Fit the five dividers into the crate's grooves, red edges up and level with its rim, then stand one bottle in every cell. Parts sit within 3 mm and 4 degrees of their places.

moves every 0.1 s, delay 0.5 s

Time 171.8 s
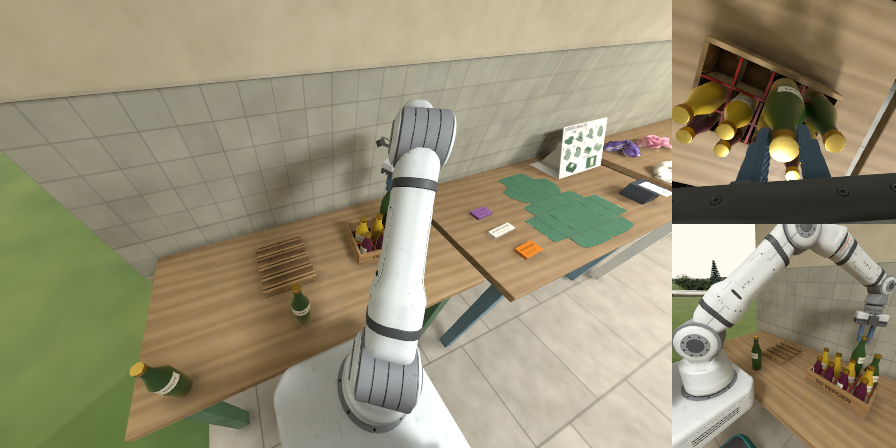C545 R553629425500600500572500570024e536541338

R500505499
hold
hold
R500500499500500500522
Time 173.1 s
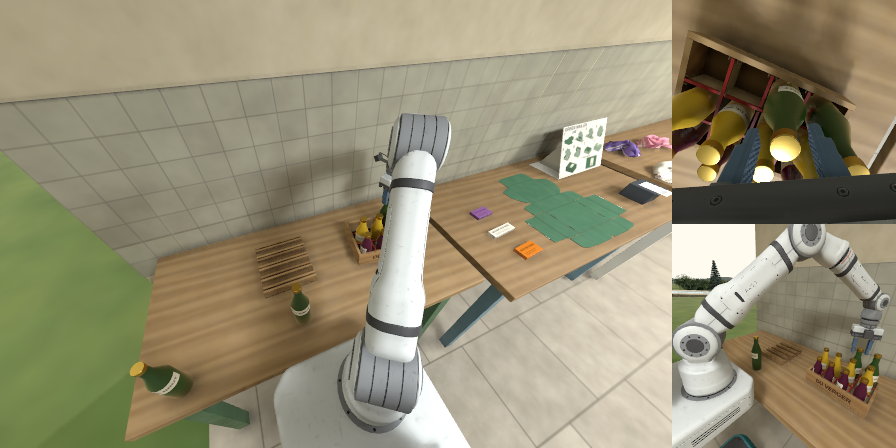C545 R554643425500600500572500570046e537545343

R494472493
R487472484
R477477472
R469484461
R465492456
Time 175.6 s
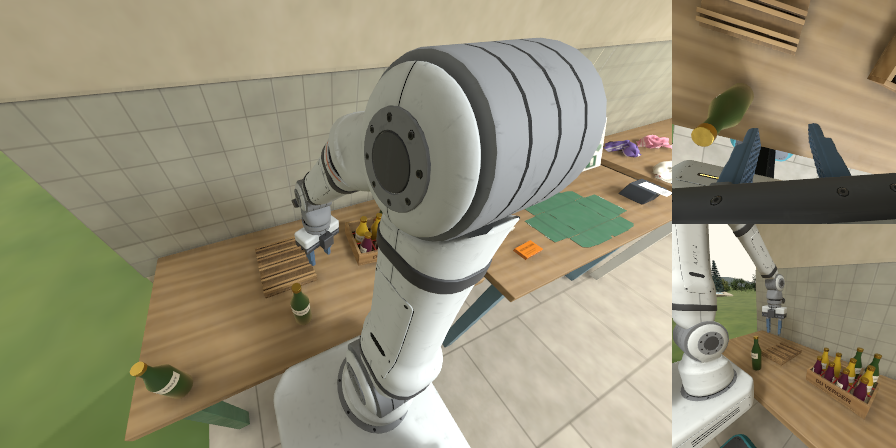C545 R486631342500600501572499570046e519514279

hold
R499500500
R499499501500500500500
hold
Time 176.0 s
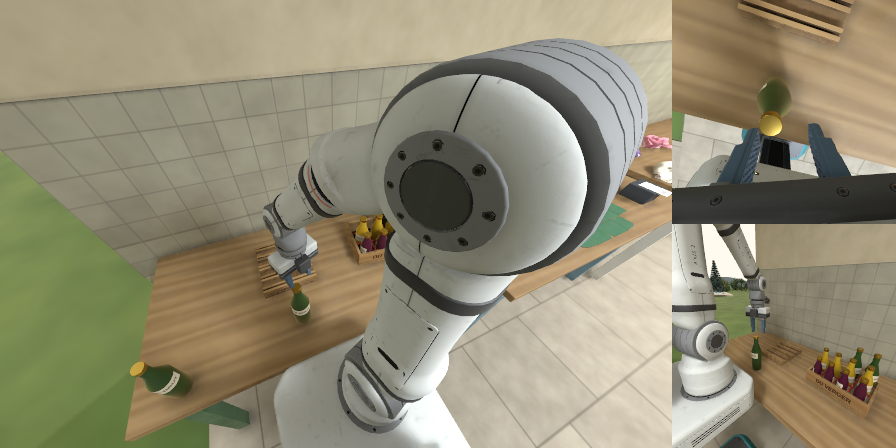C545 R475633328500600501572499570046e521514274

R500500500
hold
hold
hold
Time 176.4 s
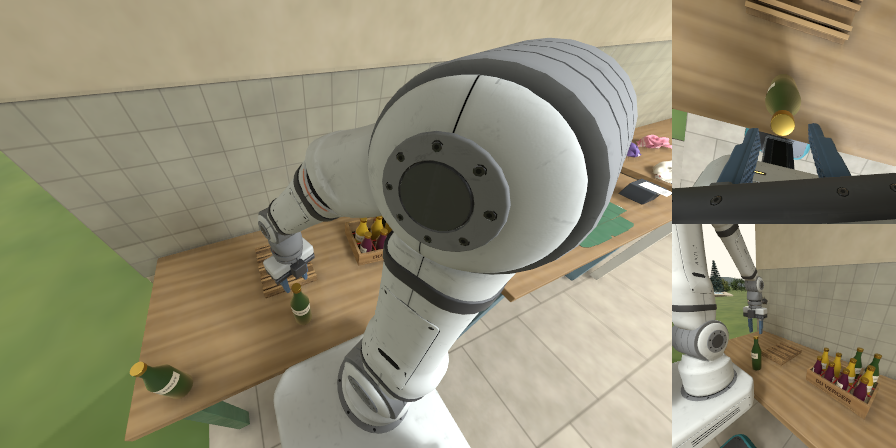C545 R473634325500600500572500570046e520514274

R500500501
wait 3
R500506499
R500512499
R500519499
R500522500
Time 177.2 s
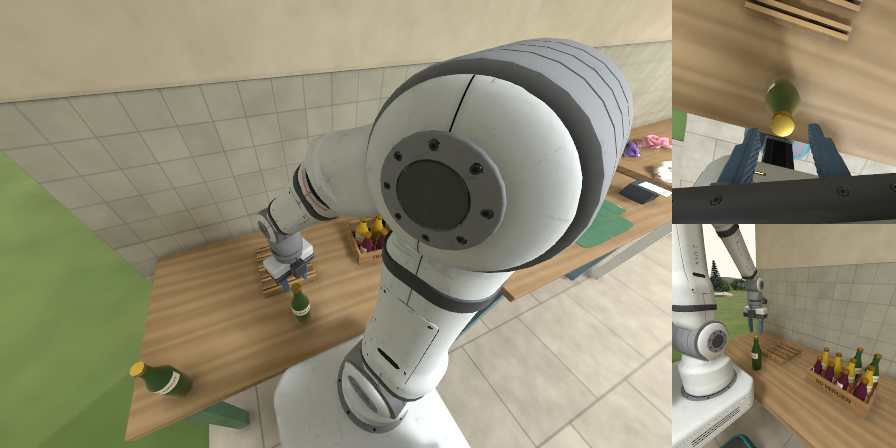C545 R473634325500600500572500570046e520514274

R500521500
R500516500
hold
R500502499
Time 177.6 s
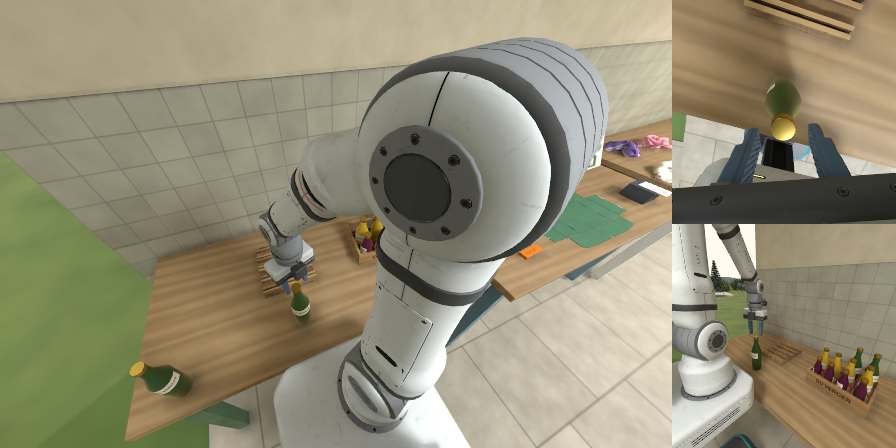C545 R473636325500600500572500570046e518514275

hold
R500500500500500500460
R500500500500500500460
R500500500500500500460
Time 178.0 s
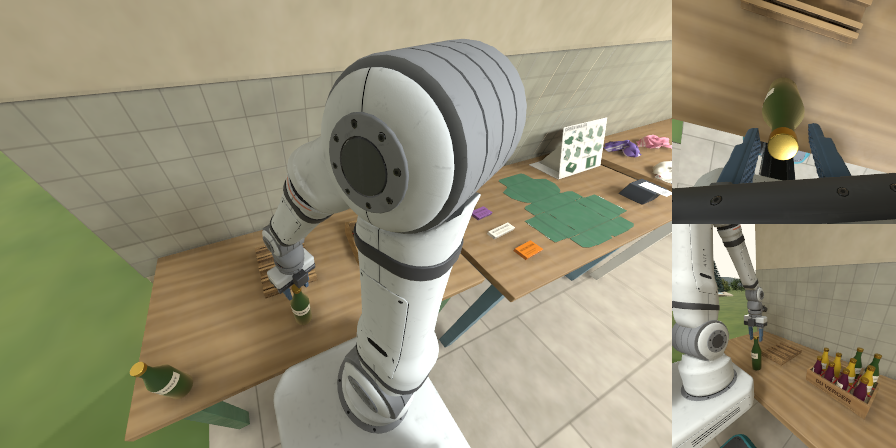C545 R473645325500600500572500570046e513515281

R500500500500500500460
R500500500500500500465
hold
hold
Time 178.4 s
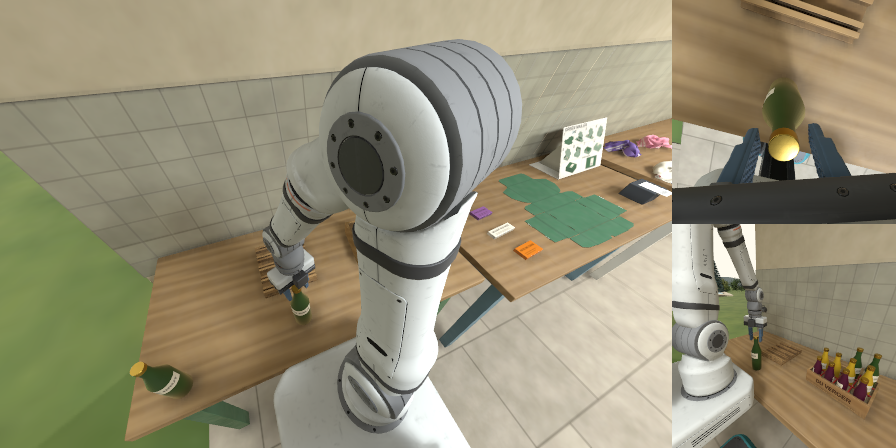C545 R472645325500600500572500570046e513515282

hold
hold
hold
R501494502
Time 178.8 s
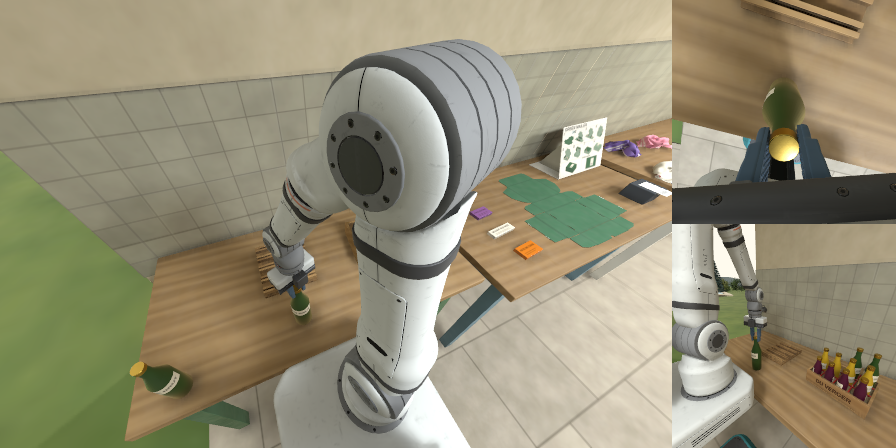C545 R472645325500600500572500570025e513515282

R502487505
R507481515
R513478526
R519478538
R522479545
R523481548
R522483549
R522485550
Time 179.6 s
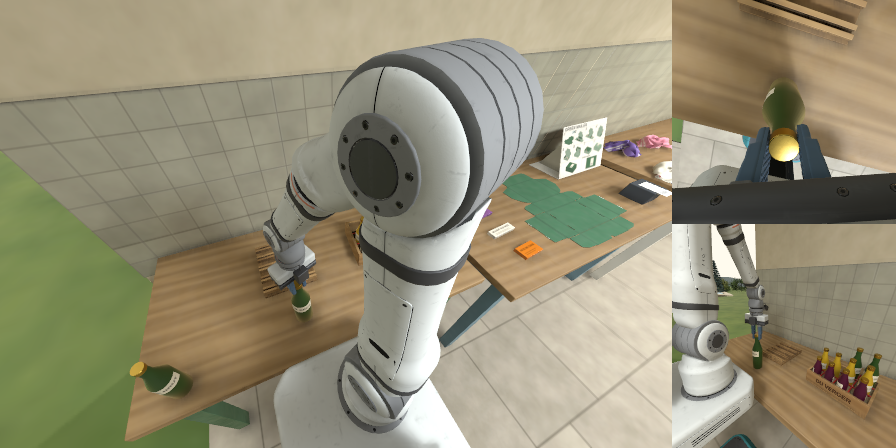C545 R474641327500600500572500570025e515515280

R522486550
R521487551
R520487552501498500500
R519489553501494500500
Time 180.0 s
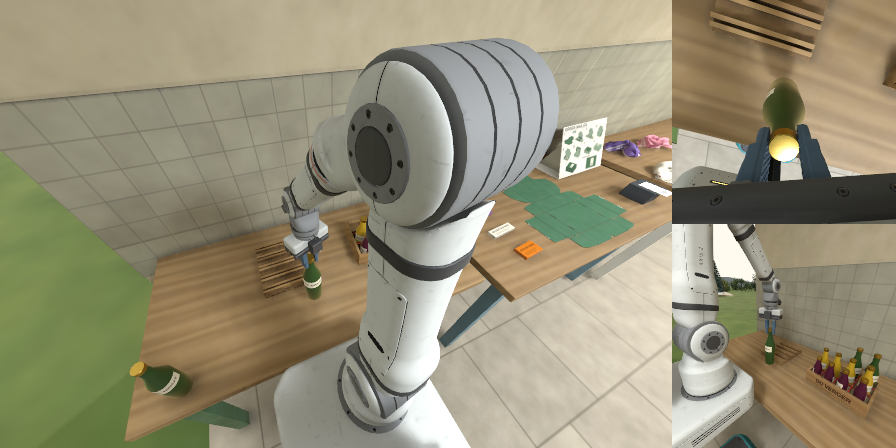C545 R482633344500600500572500570025e516515282

R519490553500490500500
R518491552500487500500
R519492552501487500500
R520493552501489500500
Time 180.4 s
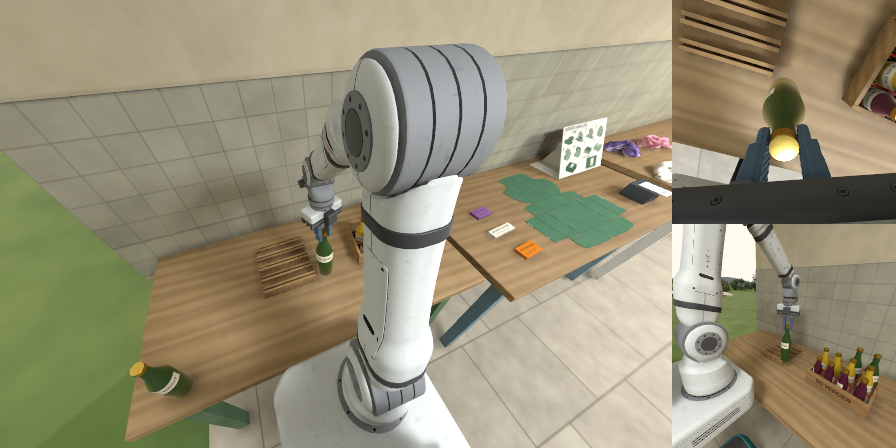C545 R491628365500600500572500570025e515517293

R523494551501491500500
R526495549501494500500
R531496545
R539496536
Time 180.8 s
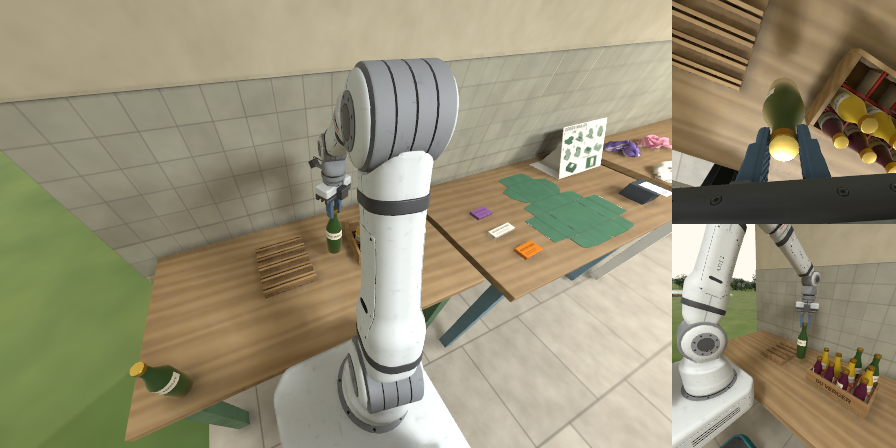C545 R499624386500600499562501578025e515521307

R546498528
R550499517
R549501508
R538504502
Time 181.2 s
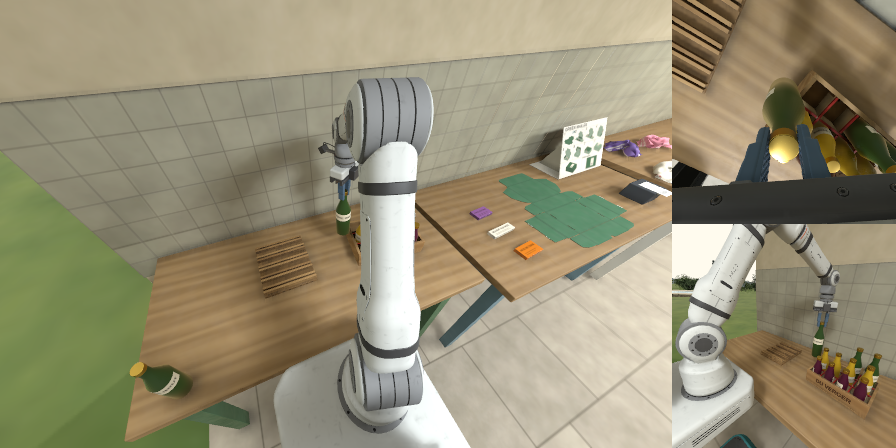C545 R508622408500600500551500586025e517528322

R525505499
R511503498
hold
R500498499
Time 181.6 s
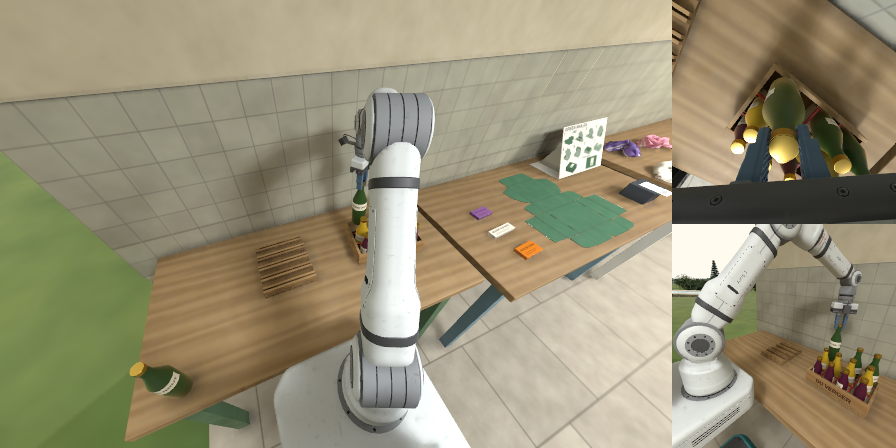C545 R526622420500600500551500586025e524534332

hold
R500499500
R500503499
R500509499
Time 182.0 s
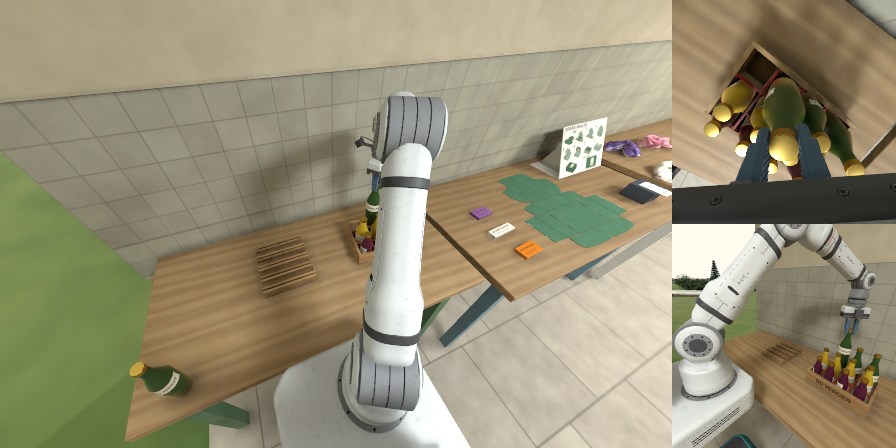C545 R538624421500600501551499586025e529536333

R500514499
R500517500
R500522499
R499525499
R499525499
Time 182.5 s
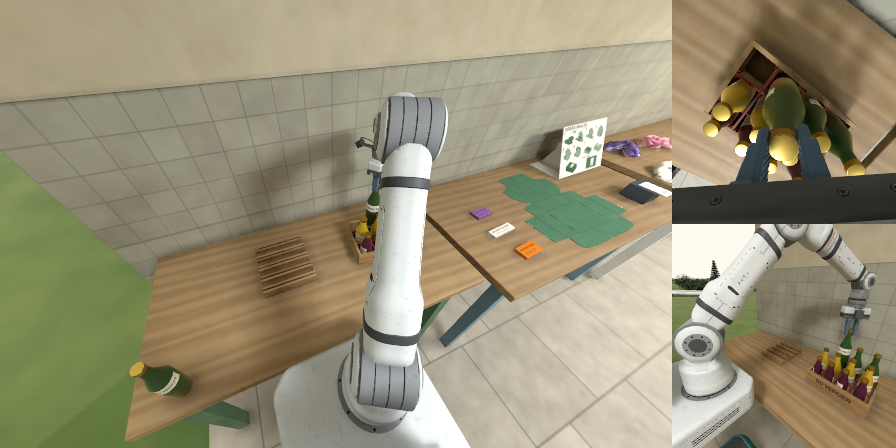C545 R538625421500600501551499586025e529536333

R500521500
R500513499
R500505499
R500499499
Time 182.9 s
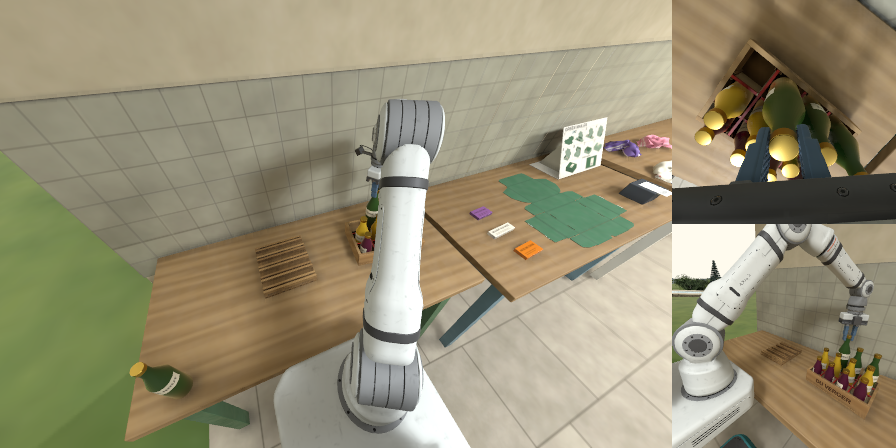C545 R538633421500600501551499586025e529538336

hold
hold
R500500499500500500521
hold
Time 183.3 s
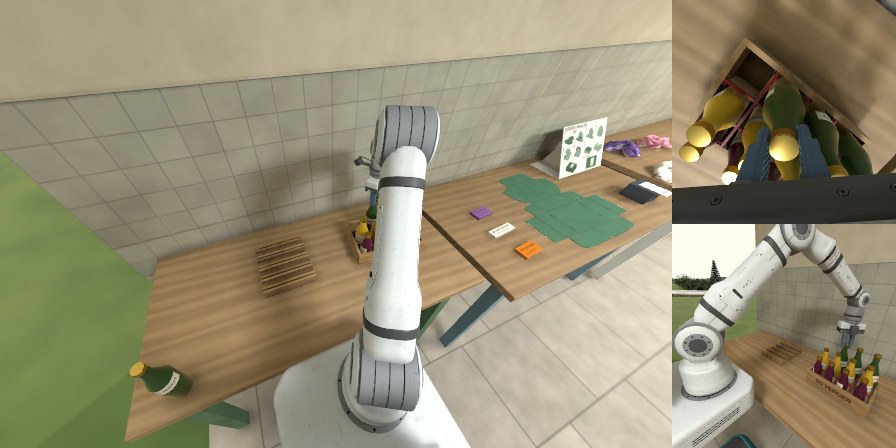C545 R538643421500600501551499586025e529541339

hold
hold
R500500500
hold
hold
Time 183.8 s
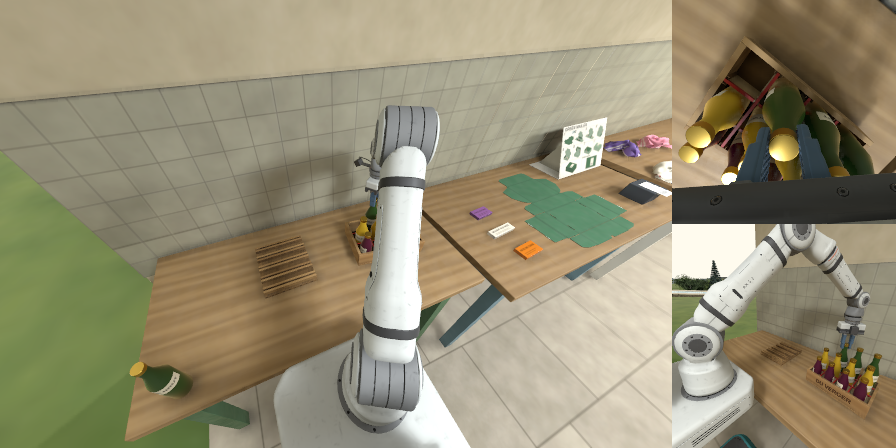C545 R538643421500600501551499586025e529541339

R500500500
hold
hold
R500490500
R499480499
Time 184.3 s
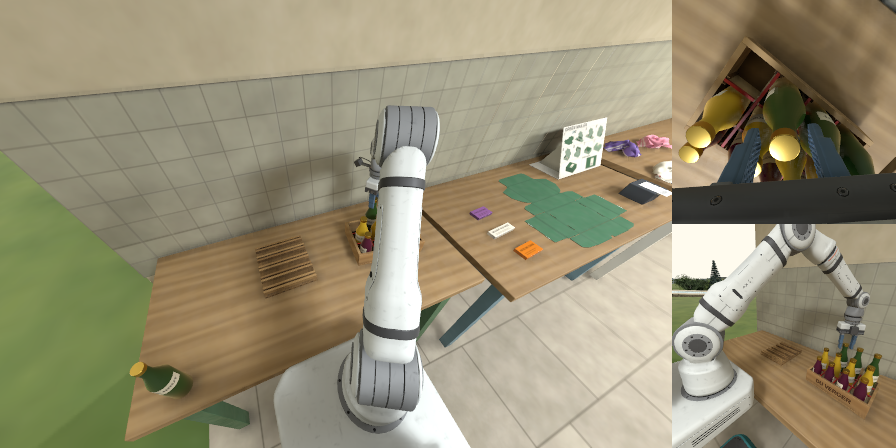C545 R538643421500600500551499586046e529541339

R493473493
R485473485
R474478474
R465485465500501500500
R459492460500502500500
R458496458500504500500
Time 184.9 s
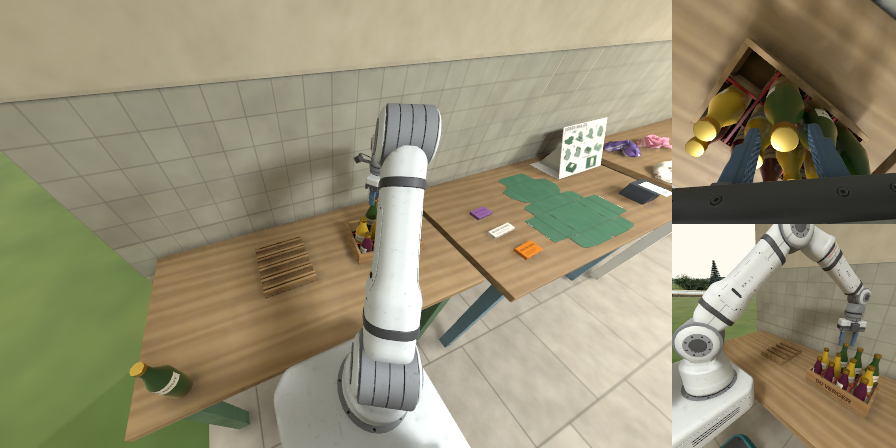C545 R538638420500600501551499586046e529539338

R458499458500505500500
R458500458499506501500
R458500458499506501500
R458501459499506500500
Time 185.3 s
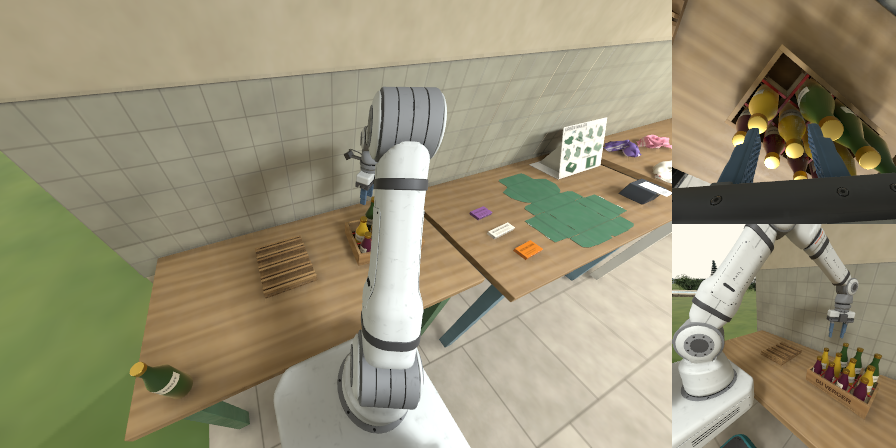C545 R526630409500600501552499585046e524531327

R458501458500506500500
R458501458500506501500
R458500458499507501500
R458500459499507500500
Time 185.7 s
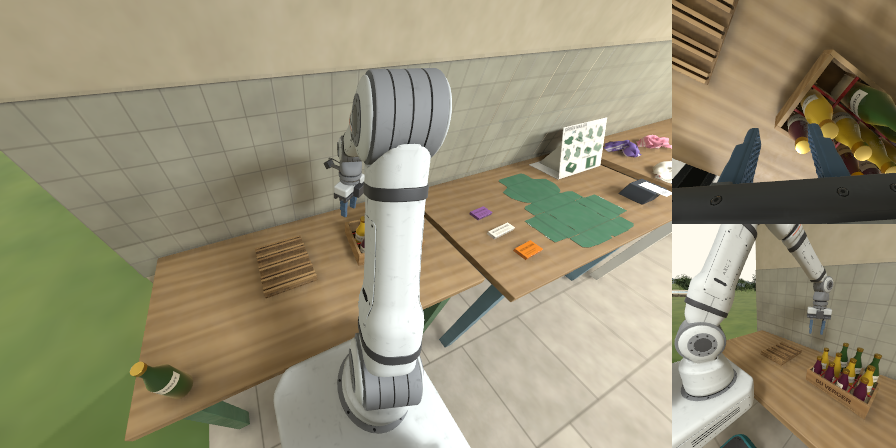C545 R509630391500600501558499581046e518524314

R457501459500506500500
R458501458500506501500
R458500458499506501500
R458500459499506501500
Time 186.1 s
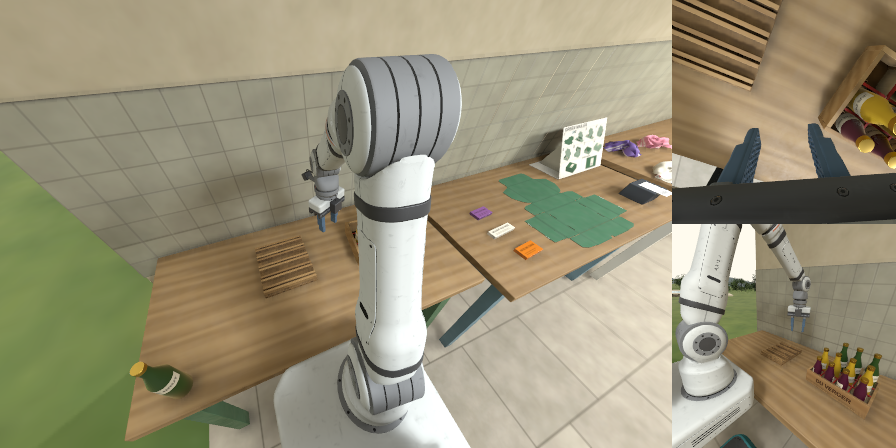C545 R491630374500600501565499576046e514519302

R457501459499506500500
R457501459500507500500
R457500459500507501500
R457500459499506501500
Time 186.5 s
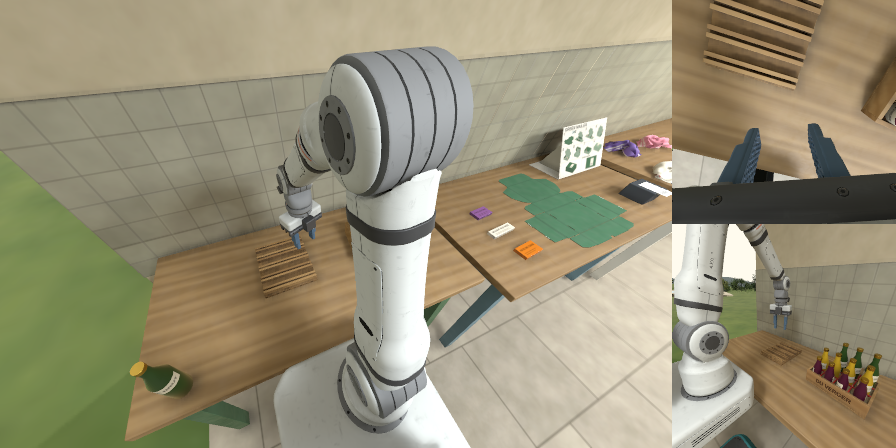C545 R474631357500600501572499569046e511517293

R457500459499506501500
R457501459499506501500
R457500459500506501500
R457500459500506500500
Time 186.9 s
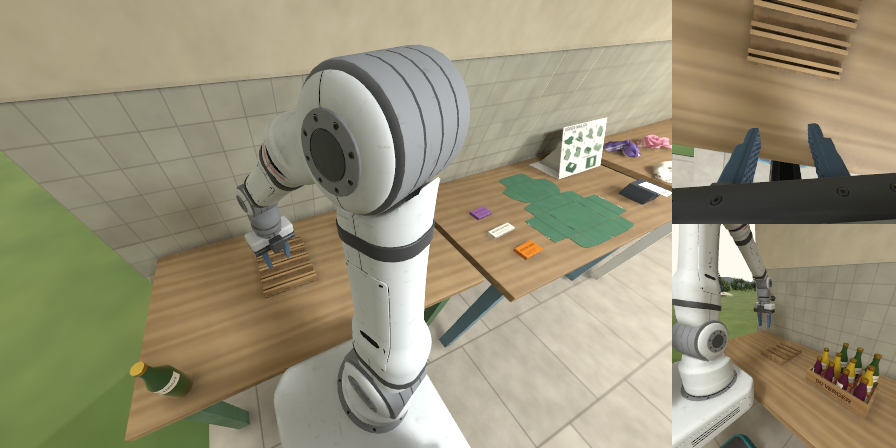C545 R457631339501600501578499562046e508516287

R456500459499505500500
R456501459499504501500
R456501459499503501500
R456501458
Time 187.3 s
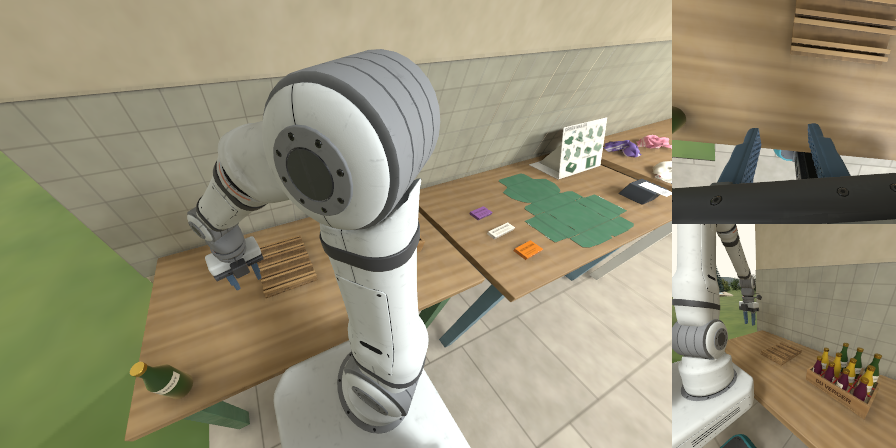C545 R439631322500600501583500555046e503517284

R456502458
R456502459
R457503460
R460504462
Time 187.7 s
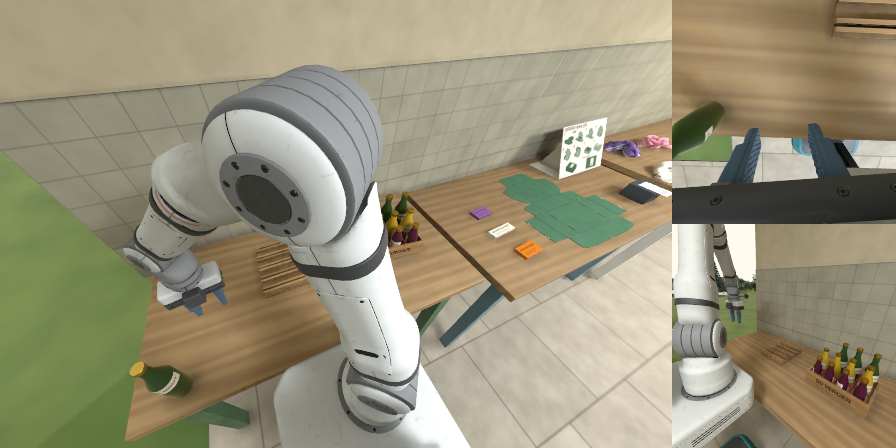C545 R422631305500600501587500549046e495518281

R468505470
R479504480
R490503491
R496501497
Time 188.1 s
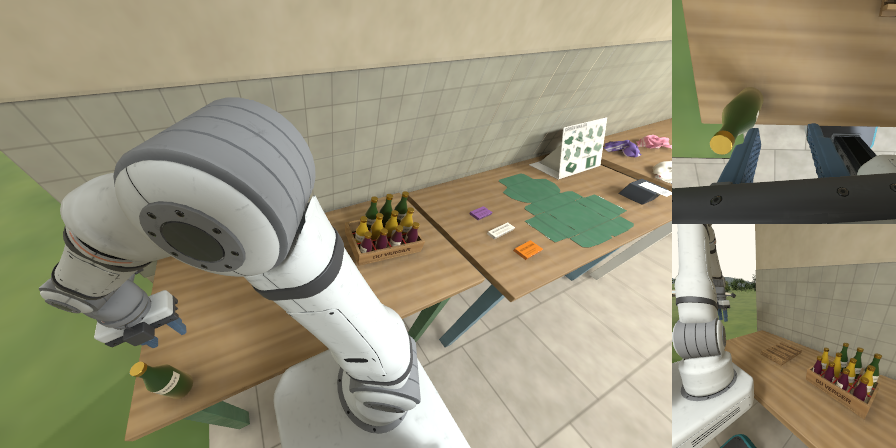C545 R404632288500600500587500549046e483522278

hold
hold
R500505500
R500511499
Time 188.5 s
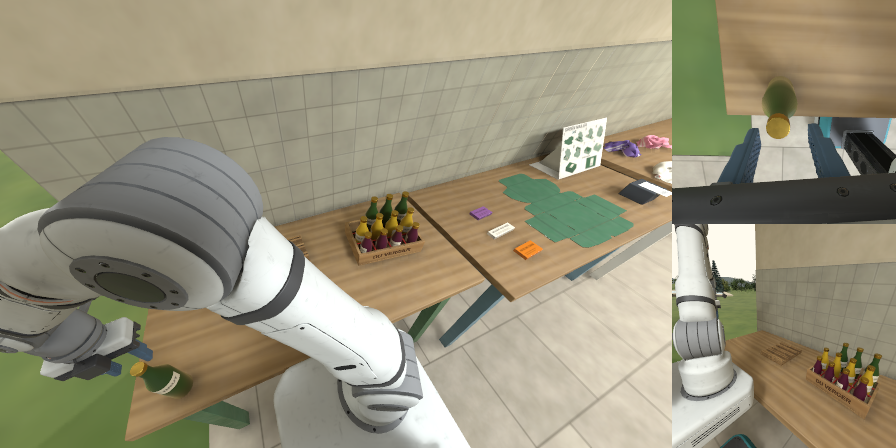C545 R393634276500600500587500549046e473527274

R500519499
R500522499
R500520500
R500515500
R501508500
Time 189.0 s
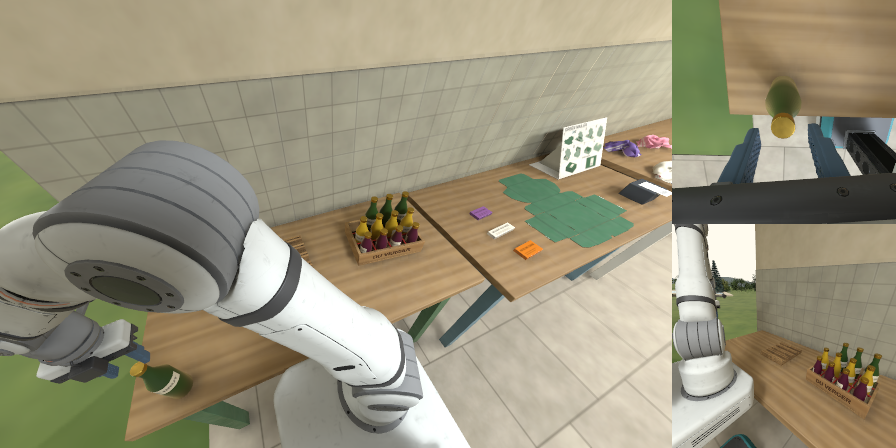C545 R392635276500600500587500549046e471528273

hold
hold
R500499500500500500460
R500499500500500500460
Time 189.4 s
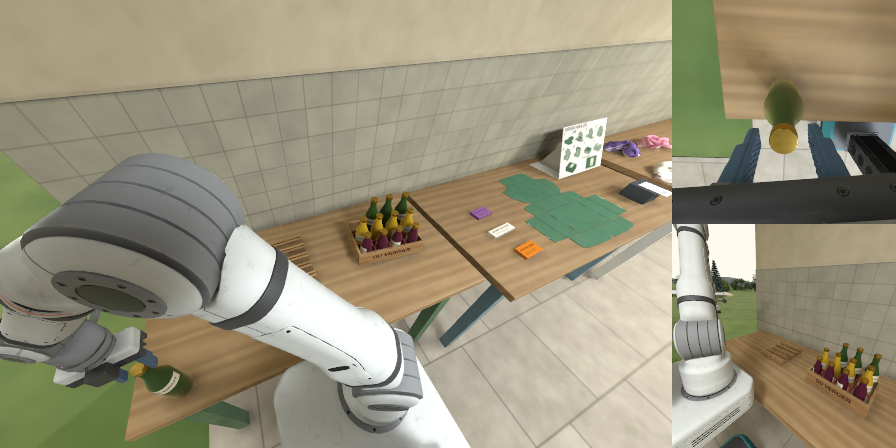C545 R392643276500600500587500549046e468530273

R500500500500500500460
R500500500500500500461
hold
hold
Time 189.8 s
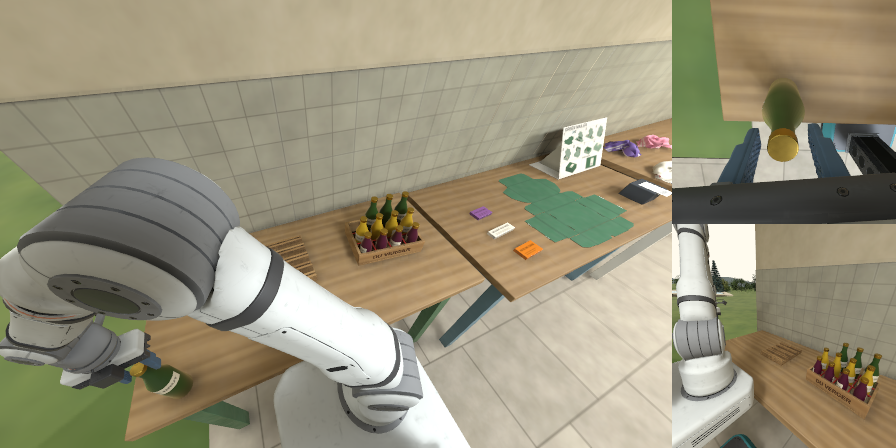C545 R393645276500600500587500549046e467531273

hold
hold
R501493502
R504486505
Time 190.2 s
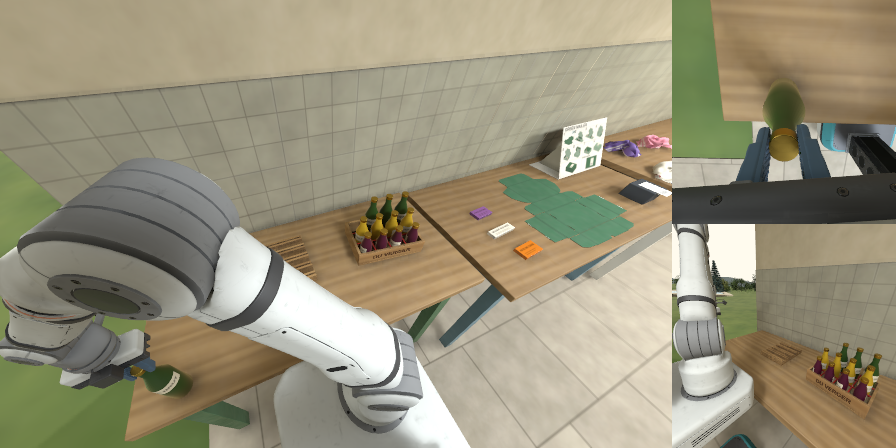C545 R392645276500600500587500549024e467531273

R513479514
R523475525
R532475535
R536477540
R538480542500502500500
R537482542500504500500
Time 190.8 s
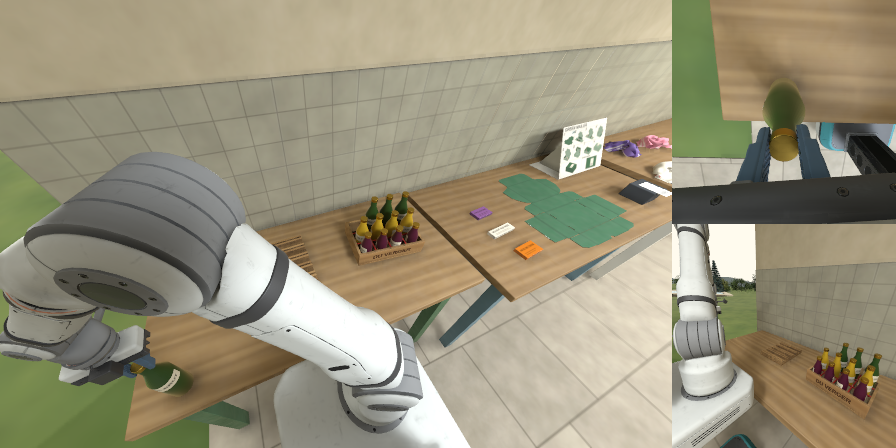C545 R394642277500600500587500549024e468530274

R537484543500508500500
R537485544501512500500
R538485544501515500500
R538486544500515500500
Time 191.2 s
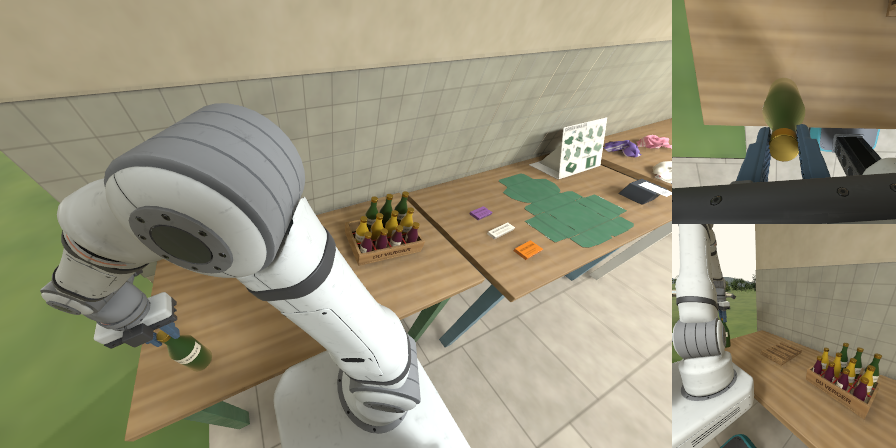C545 R407633292500600500587500549024e481523278

R537487545500516500500
R537489546500516500500
R536489546500516500500
R536490546500516500500
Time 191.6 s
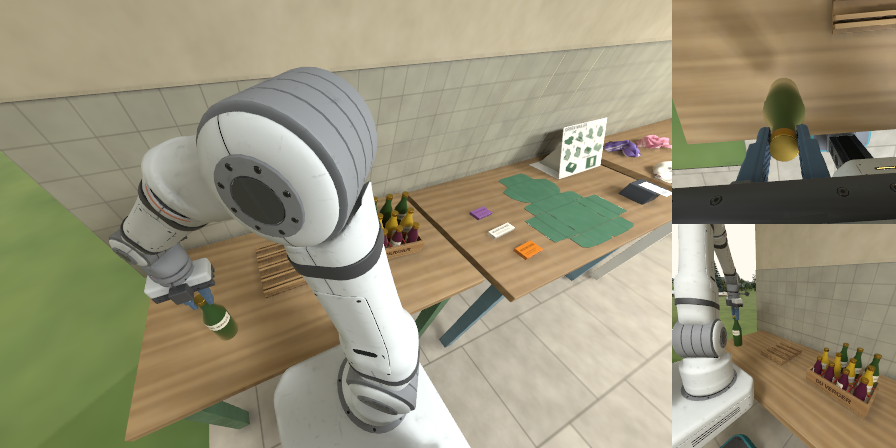C545 R422627310500600500593500537024e494519281

R535491548501516500500
R536493548501516500500
R536494548500516500500
R535494548500516500500
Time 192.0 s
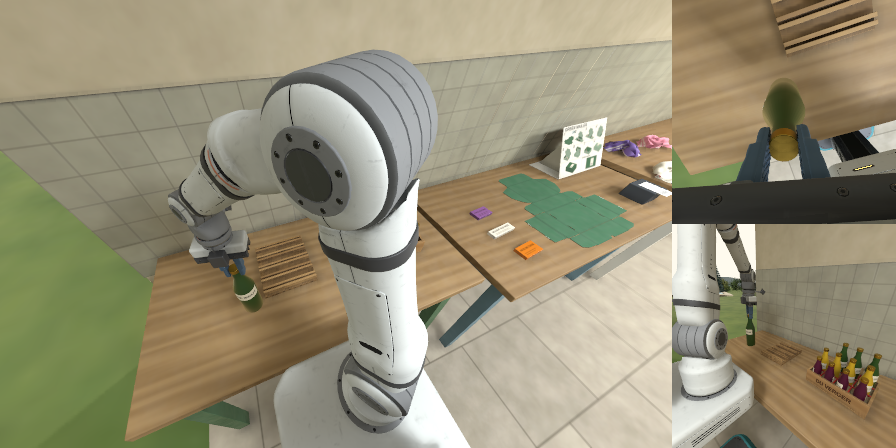C545 R436623326500600500598500518024e503517284

R535494548500516500500
R535496548501516499500
R536497548501516499500
R535497549500515500500
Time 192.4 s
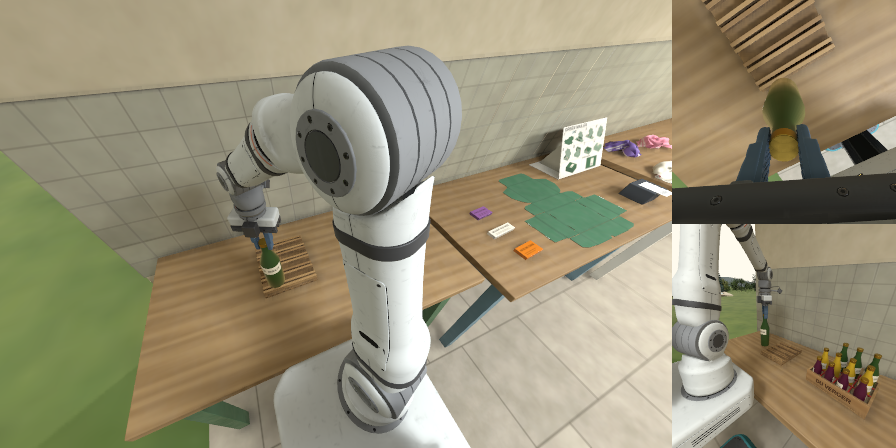C545 R452620347500600500600500492024e507516287

R536498549500515501500
R536499548501514500500
R537499547501510499500
R537499546500506500500
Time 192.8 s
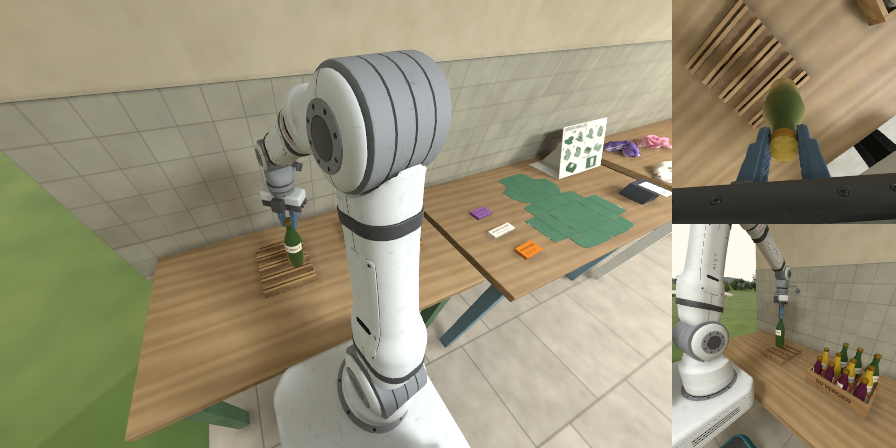C545 R467619367500600500595500470024e508518294

R539501545
R541502544
R543502540
R546502536
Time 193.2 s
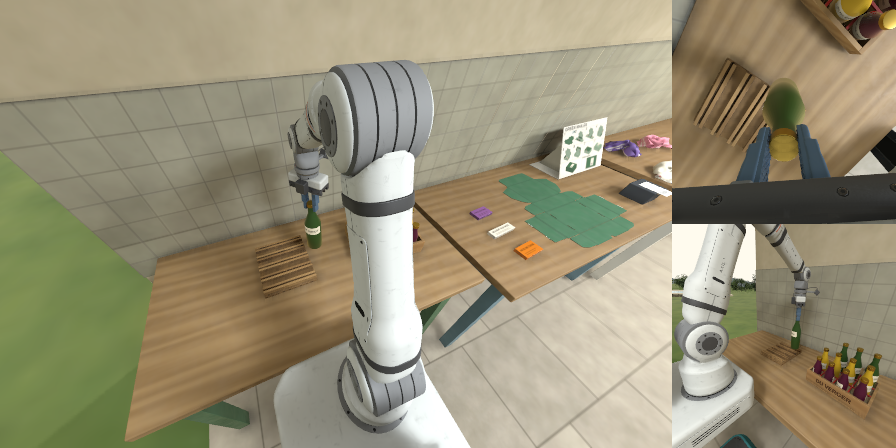C545 R481619387500600500588500452024e509521305

R549503528
R549505521
R539507511
R526508503
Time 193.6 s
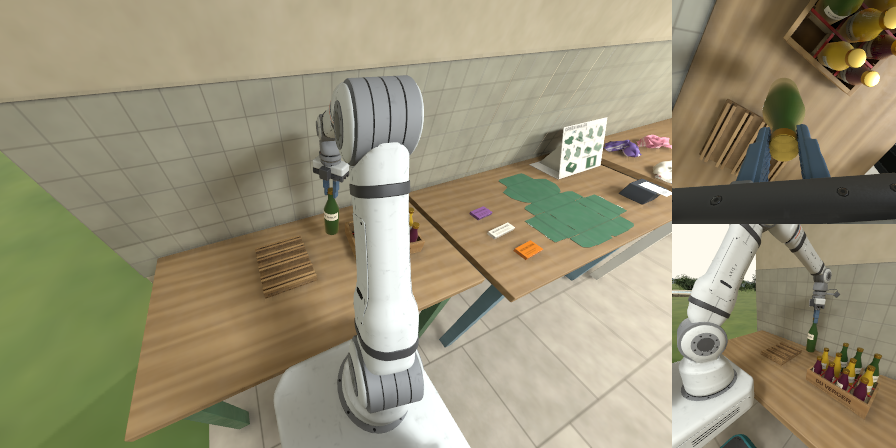C545 R498619405500600500586500449024e513526319

R512505499
hold
hold
hold
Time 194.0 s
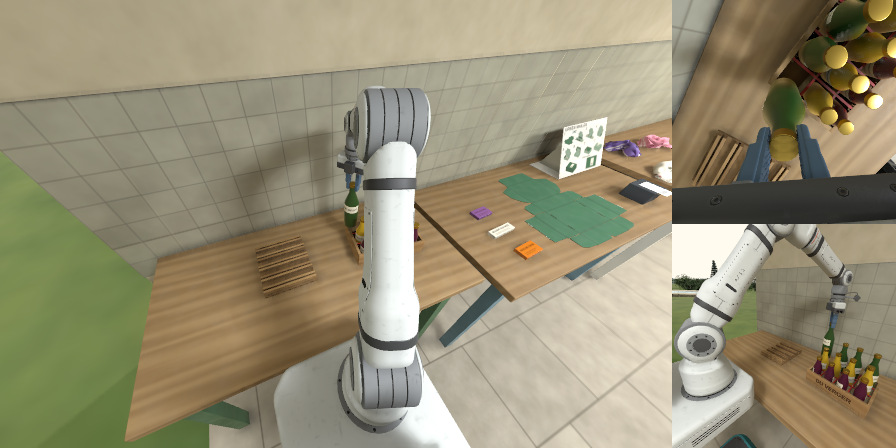C545 R518622416500600500586500449024e519532328

hold
hold
R500497499
hold
hold
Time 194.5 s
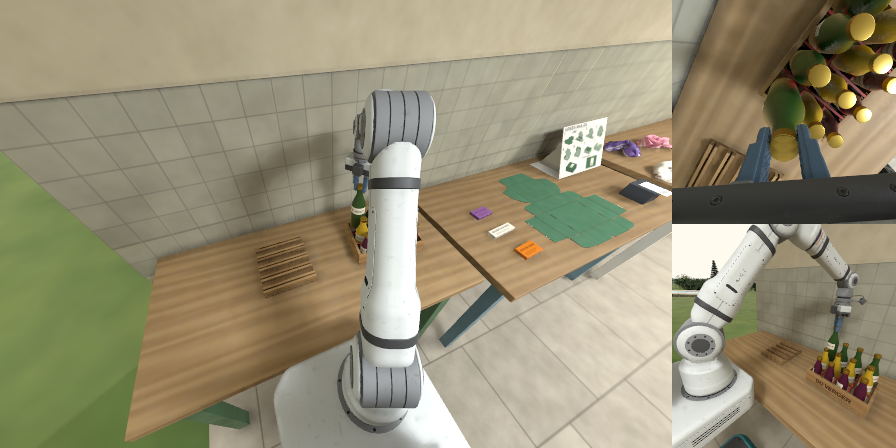C545 R522624417500600500586500449024e522533330

R500498499
hold
R500499499
R500503499
R500509499
R500514499
R500517500500500499500
R500522499
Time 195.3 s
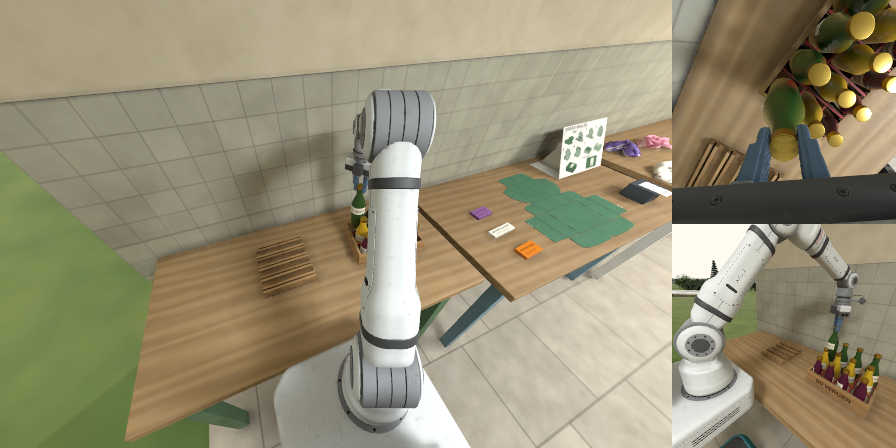C545 R522624416500600500586500449024e522533330

R500525499
R500525499
R501521499
R500513499
